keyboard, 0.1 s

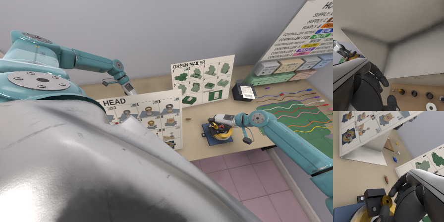R 274 573 247, 0 100 0, -79 0 61, 11, tips 18 29 107, 17 68 108, 6 44 74. L -201 568 415, 0 100 0, -75 0 66, 11, tips 17 -28 107, 18 -66 107, 6 -44 74. Base. Head 39 58. Camera 674, 0 85 53, 100 0 0

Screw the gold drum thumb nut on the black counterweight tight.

R> e4 x2 thumb 0 0 -1 index 1 -4 -1 middle 0 0 -1
